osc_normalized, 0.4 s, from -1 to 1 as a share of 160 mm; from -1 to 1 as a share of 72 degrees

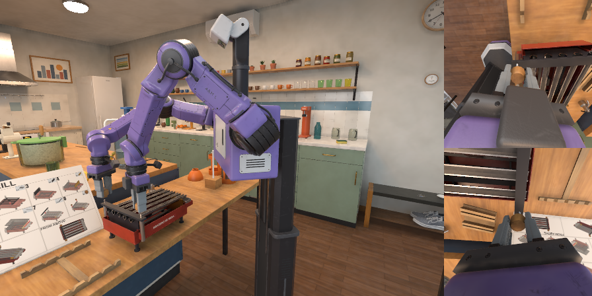R 590 -95 185, 0 0 -100, 50 87 0, 30. L 432 65 183, 0 0 -100, 52 -86 0, 30. Base. Camera 295 850 540, -19 -96 -20, -98 20 -1

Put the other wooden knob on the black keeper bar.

[0.017, 0.014, -0.056, 0.000, 0.000, 0.008, 0.57, -0.008, 0.010, -0.056, 0.000, 0.000, 0.007, 1.00, 0.000, 0.000, 0.000]
